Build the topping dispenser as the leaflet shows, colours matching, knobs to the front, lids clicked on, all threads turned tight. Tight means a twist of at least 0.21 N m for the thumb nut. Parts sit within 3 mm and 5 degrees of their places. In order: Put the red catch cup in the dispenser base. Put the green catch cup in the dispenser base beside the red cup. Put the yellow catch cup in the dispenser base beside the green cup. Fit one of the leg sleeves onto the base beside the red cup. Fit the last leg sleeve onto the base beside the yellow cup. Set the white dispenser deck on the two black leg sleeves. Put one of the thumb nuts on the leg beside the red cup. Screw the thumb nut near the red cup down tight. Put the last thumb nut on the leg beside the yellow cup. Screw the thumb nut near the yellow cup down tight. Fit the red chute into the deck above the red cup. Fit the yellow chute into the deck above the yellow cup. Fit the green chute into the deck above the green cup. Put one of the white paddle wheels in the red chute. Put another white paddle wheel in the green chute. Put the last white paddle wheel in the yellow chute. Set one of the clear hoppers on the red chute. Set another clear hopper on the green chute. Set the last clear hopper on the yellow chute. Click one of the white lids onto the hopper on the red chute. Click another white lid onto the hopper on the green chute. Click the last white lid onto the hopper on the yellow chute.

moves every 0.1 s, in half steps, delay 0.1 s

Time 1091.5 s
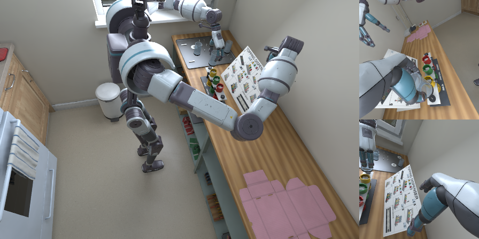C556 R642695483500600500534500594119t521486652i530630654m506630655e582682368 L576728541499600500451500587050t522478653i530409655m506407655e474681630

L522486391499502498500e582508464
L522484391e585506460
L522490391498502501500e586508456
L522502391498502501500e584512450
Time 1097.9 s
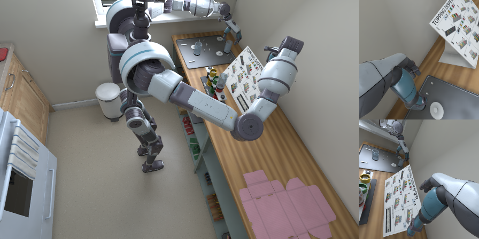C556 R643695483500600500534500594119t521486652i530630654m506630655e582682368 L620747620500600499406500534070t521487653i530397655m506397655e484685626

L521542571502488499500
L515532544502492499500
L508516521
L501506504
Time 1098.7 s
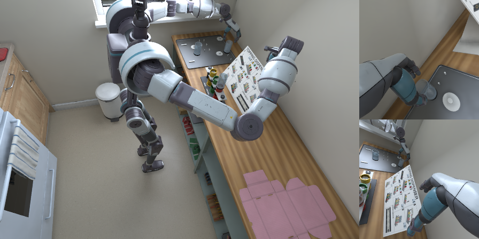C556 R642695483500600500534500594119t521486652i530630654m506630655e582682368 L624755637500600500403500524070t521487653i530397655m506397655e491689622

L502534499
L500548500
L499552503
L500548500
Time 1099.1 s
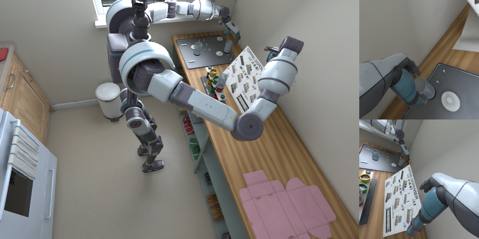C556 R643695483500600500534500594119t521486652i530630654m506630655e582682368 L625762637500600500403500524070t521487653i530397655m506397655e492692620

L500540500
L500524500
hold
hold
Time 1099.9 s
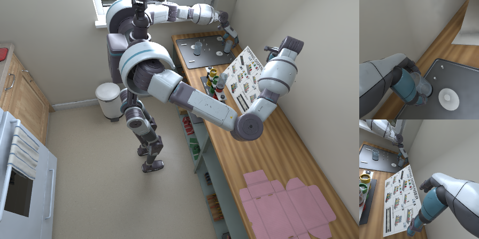C556 R642695483500600500534500594119t521486652i530630654m506630655e582682368 L625770637500600500403500524064t521484653i530400655m506400655e493696618

Lt500496500i500505500m500505500
Lt500496500i500505500m500505500
Lt500496500i500505500m500506500
Lt500496500i500505500m500506500
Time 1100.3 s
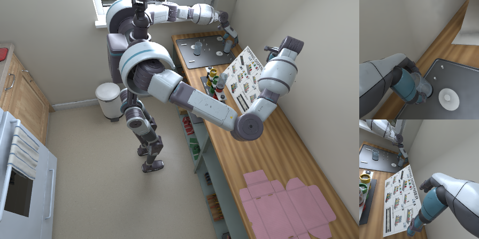C556 R642695483500600500534500594119t521486652i530630654m506630655e582682368 L625770637500600500403500524054t521480654i530406655m506406655e493696618

Lt500498500i500501500m500501500
Lt501492499i499504499m500501499
Lt501486498i499507499m500503499
Lt501485498i500508499
L500498500t501485498i500510499m500506499
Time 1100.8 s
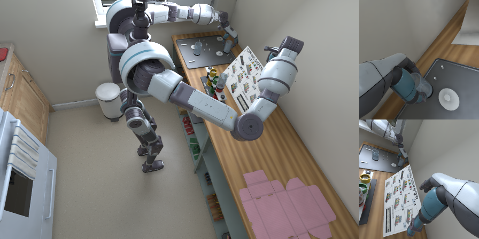C556 R642695483500600500534500594119t521486652i530630654m506630655e582682368 L625770637500600500403500524051t522479653i530408655m505407655e493696618

L499484498i500511498m501507498
L497464493e490478513
L491442471500502500500e473468523
L481432445e460466530
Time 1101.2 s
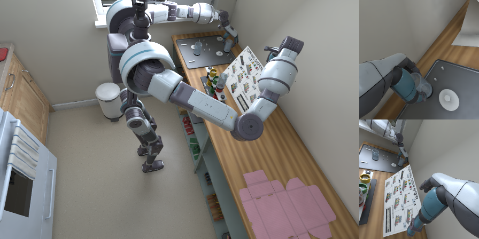C556 R643695483500600500534500594119t521486652i530630654m506630655e582682368 L625767636500600500403500524050t522479653i530409655m506408655e492694620

L471444421e451474530
L470452411e453476527
L467464403498502501500e459482520
L466470402e463486516
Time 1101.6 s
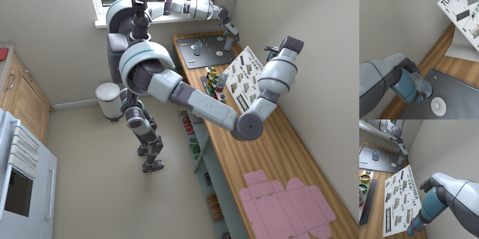C556 R642695483500600500534500594119t521486652i530630654m506630655e582682368 L619754622500600501403500525050t522479653i530409655m506408654e482688626

L469470403498502501500e471486513
L466472402e476488511
L466472402498502501500e480490510
L466468402e485490506
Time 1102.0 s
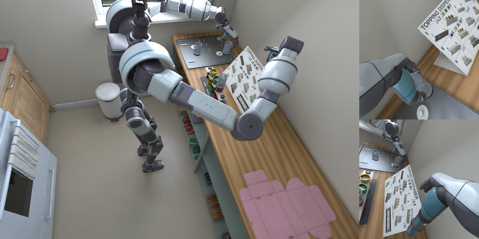C556 R643695483500600500534500594119t521486652i530630654m506630655e582682368 L612749601500600501403500526050t522479653i530409655m506408654e476685629

L467470403498502501500e491492504
L468470401e496492501
L466474402498502501500e503496501
L466470402498504501500e506496500
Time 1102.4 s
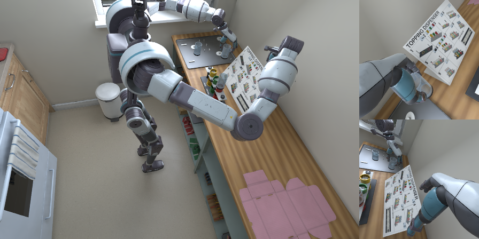C556 R642695483500600500534500594119t521486652i530630654m506630655e582682368 L605742580500600501404500527050t522479653i530409655m506408654e473683630

L466472402e512498498
L468470401e518498495
L466470402e522500491
L467470403t500484498e526500490
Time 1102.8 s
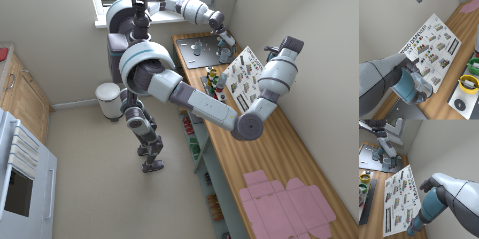C556 R643695483500600500534500594119t521486652i530630654m506630655e582682368 L597736559500600500404500528050t522479653i530409655m506408654e475682630

L467470403500502500500e532500488
L466474402e540502487
L466474402498502501500e545502483
L466474402
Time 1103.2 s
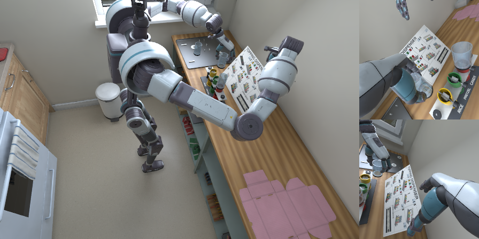C556 R642695483500600500534500594119t521486652i530630654m506630655e582682368 L590730539501600501404500529050t521479654i530409654m506408654e482682627

L467484403500502500500
L468500407501504502500i499507499
L477520434
L489530466
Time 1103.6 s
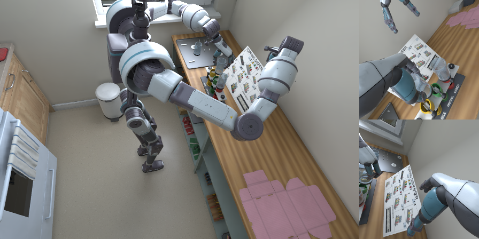C556 R642695483500600500534500594119t521486652i530630654m506630655e582682368 L583727518500600500405500530049t521478654i530411654m506408654e493685622

L496524489
hold
hold
L500500500
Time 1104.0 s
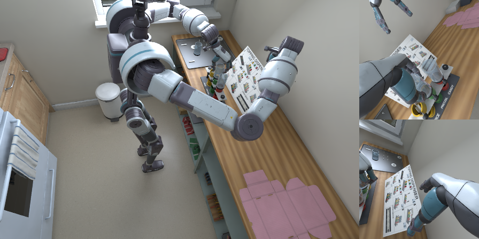C556 R643695483500600500534500594119t521486652i530630654m506630655e582682368 L581731514500600500405500531049t521478654i530410654m506407654e495688620

hold
hold
hold
hold
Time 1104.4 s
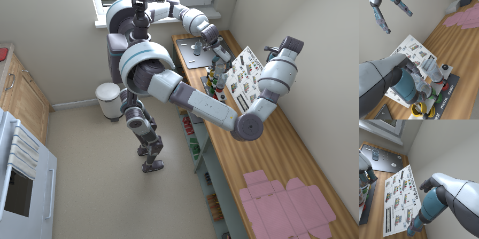C556 R642695483500600500534500594119t521486652i530630654m506630655e582682368 L581731513500600500405500531049t521478654i530410654m506407654e495688620

L500500500
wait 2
L501508497
L500514494502500499500
L500518496e503504497
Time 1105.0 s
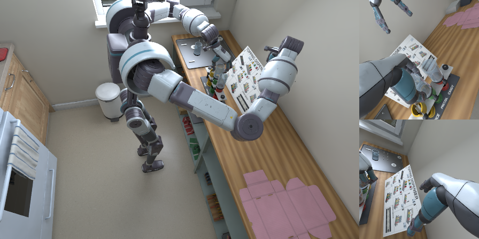C556 R642695483500600500534500594119t521486652i530630654m506630655e582682368 L581732513500600500405500531049t521478654i530410654m506407654e495688620

L501516497e500502500
L500514500
L498514501
L500508500
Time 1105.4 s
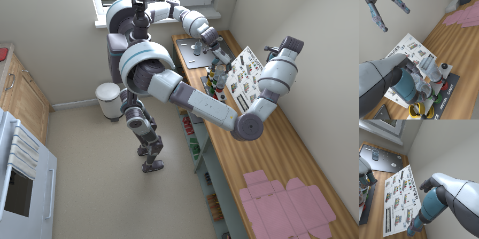C556 R643695483500600500534500594119t521486652i530630654m506630655e582682368 L582735513500600501405500531049t521478654i530410654m506407654e495689619

L500504500
hold
hold
Lt500492499i500503500m500503500
Lt501500500i500501500m500501500
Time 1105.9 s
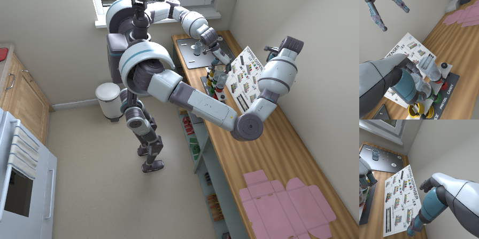C556 R642695483500600500534500594119t521486652i530630654m506630655e582682368 L582736513500600501405500531049t521478654i530410654m506407655e495690619

Lt500501500i500499500m500499500
hold
Lt500501500i500499500m500499500
Li500499500m500499500
Lt500505500i500494500m500495500
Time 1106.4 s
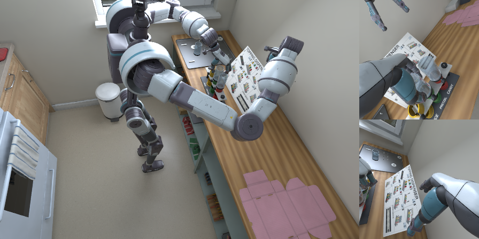C556 R643695483500600500534500594119t521486652i530630654m506630655e582682368 L582736513500600501405500531053t521481654i530409655m506406655e495690619

Lt500507500i500490500m500492500
Lt500505500m500494500
Lt500502500
Lt500499500
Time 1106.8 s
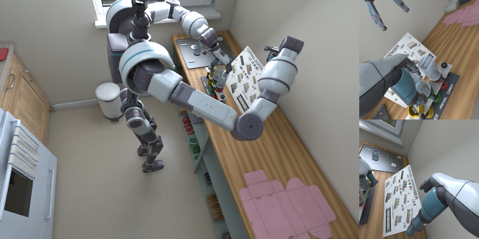C556 R642695483500600500534500594119t521486652i530630654m506630655e582682368 L581737513500600501405500531067t521486654i530399655m506399655e495690619

hold
L500490500
L500474500
L500450500t500502500i500498500m500498500
L500426500
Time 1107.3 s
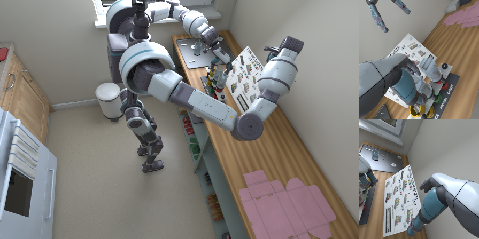C556 R643695483500600500534500594119t521486652i530630654m506630655e582682368 L581733513500600501405500531066t521485654i530399655m506399655e495689619

L498418516500492500500e502454510
L491430544500480500500e480456521
L484460575500470500500e452470531
L479498596500466500500e430490536
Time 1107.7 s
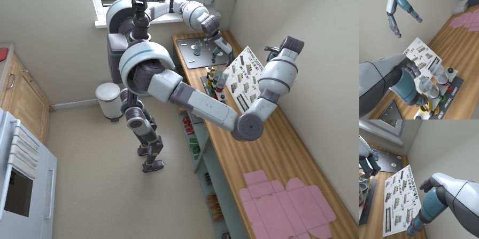C556 R643695483500600500534500594119t521486652i530630654m506630655e582681368 L580717519501600501402500522069t521487654i530397655m506397655e495681622

L477524606500464500500e418500536
L477534607500464500500e416504533
L477538606501464502500e418504527
L478538603501464502500e421502524
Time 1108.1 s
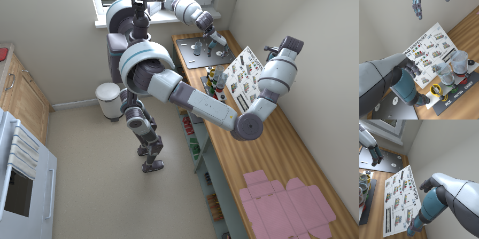C556 R642695483500600500534500594119t521486652i530630654m506630655e582682368 L575723541500600500400500495070t521487654i530397655m506397655e478680629

L478536603500464500500e424498519
L478538603500464500500e427498516
L478536605502464499500e432496513
L478536605502464499500e435494510
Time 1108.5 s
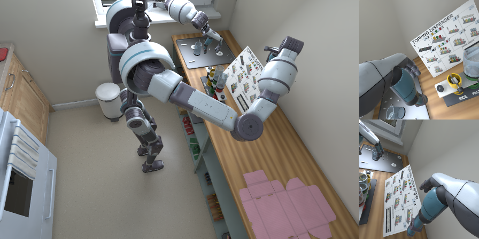C556 R642695483500600500534500594119t521486652i530630654m506630655e582682368 L571730563500600500405500469070t521487654i530397655m506397655e461680634

L476540604501464502500e441496508
L478538605503464501500e445494506
L478538603502464499500e450494504
L478536605502464499500e455492505
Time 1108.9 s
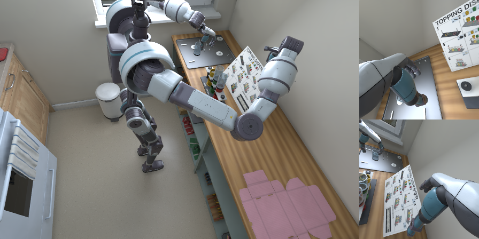C556 R642695483500600500534500594119t521486652i530630654m506630655e582681368 L566739586500600500417500445070t521487654i530397655m506397655e448678635

L476538604500464500500
L478538603500464500500
L478538605502464499500
L478540603503464501500
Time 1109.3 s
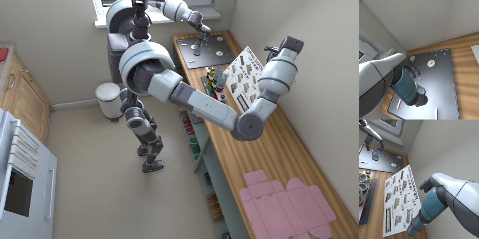C556 R642695483500600500534500594119t521486652i530630654m506630655e582682368 L561746608500600499434500425070t521487654i530397655m506397655e439677636

L480538587503470501500
L487538561502480499500
L493528533502488499500
L498514511
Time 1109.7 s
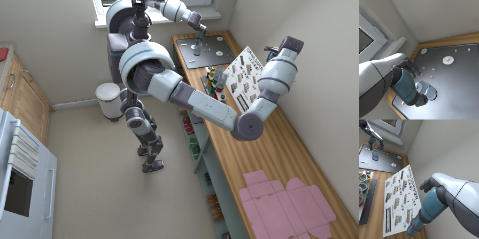C556 R642695483500600500534500594119t521486652i530630654m506630655e582682368 L558755624500600500450500413070t521487654i530397655m506397655e435678636

hold
hold
hold
hold
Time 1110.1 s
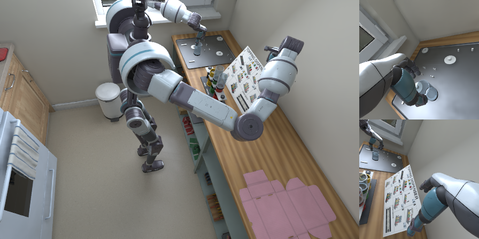C556 R642695483500600500534500594119t521486652i530630654m506630655e582682368 L558756625500600500451500413070t521487654i530397655m506397655e435678636

L498518501
L498536501
L498552501e506506500
L498556501e508510499
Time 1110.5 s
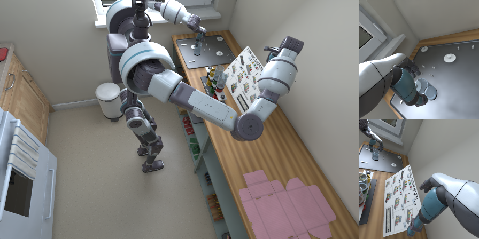C556 R642695483500600500534500594119t521486652i530630654m506630655e582682368 L557760625500600500451500413070t521487654i530397655m506397655e435680635

L500552500
L497544499
L500524500
L500508500
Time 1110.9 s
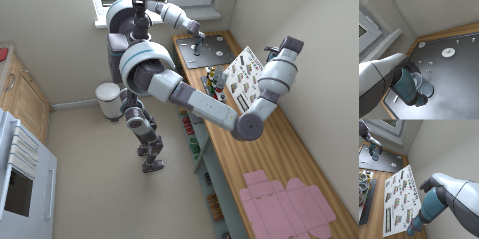C556 R643695483500600500534500594119t521486652i530630654m506630655e582682368 L557771625500600500451500413070t521487654i530397655m506397655e437682635

hold
Lt500499500i500502500m500502500
Lt500495500i500505500m500505500
Lm500505500
Li500505500m500505500
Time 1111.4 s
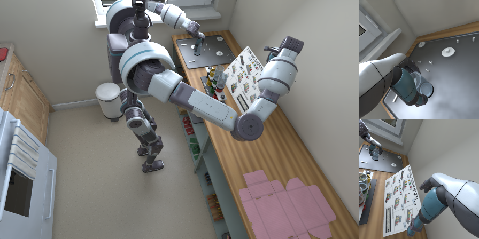C556 R642695483500600500534500594119t521486652i530630654m506630655e582682368 L557771625500600500451500413066t521486654i530399655m506399655e437683635

Lt500496500i500505500m500505500
Lt500496500i500505500m500505500
Li500505500m500505500
Lt500496500i500505500m500505500
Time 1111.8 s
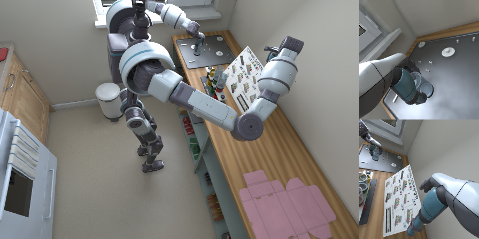C556 R642695483500600500534500594119t521486652i530630654m506630655e582682368 L557771625500600500451500413055t521481654i530405655m506405655e437683635

Lt500501500i499500500m500505500
Lt500499500i500501500m500501500
Lt500493499i500504499m500501499
Lt501486498i500508499m500502499
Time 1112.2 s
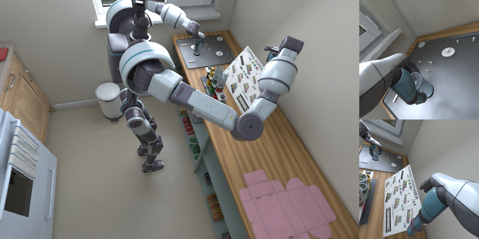C556 R642695483500600500534500594119t521486652i530630654m506630655e582682368 L557771625500600500451500413053t521481654i530407655m506409655e437683635

L500498500t501483497i500509498m500504498
L501484497500502500500t501485498m500505499
L503466490500504500500t501485498i499511499m501506499
L509452462500508500500i499511499
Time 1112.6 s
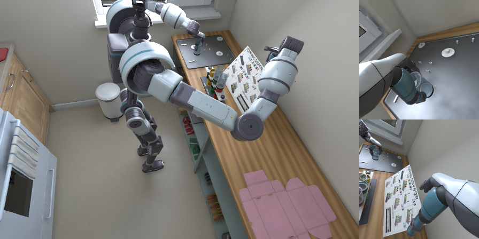C556 R643695483500600500534500594119t521486652i530630654m506630655e582682368 L557769625500600500450500413050t521478653i530408654m505409654e437683635

L516448431500514500500
L519450411500516500500
L521454406498516501500e534502500
L523456405498516501500e542502499
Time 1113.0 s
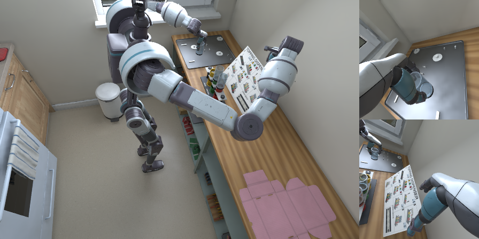C556 R642695483500600500534500594119t521486652i530630654m506630655e582682368 L560758610500600500442501418050t521479653i530408655m506409655e439682635

L523456405500518500500e545508495
L523458405500518500500e549510494
L521458406499516503500e555508494
L521458406499516503500e559508492
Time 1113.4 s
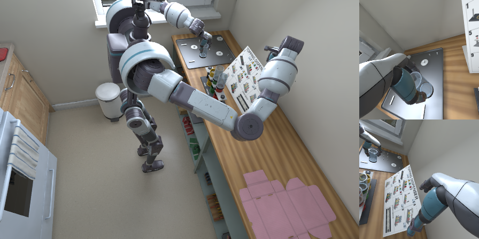C556 R642695483500600500534500594119t521486652i530630654m506630655e582681368 L565749590500600500432501426050t521479653i530408655m506409655e449683634

L523456403498518501500e563510491
L523456405500518500500e566508487
L521456406500516500500e571508483
L523454405500516500500e574504482
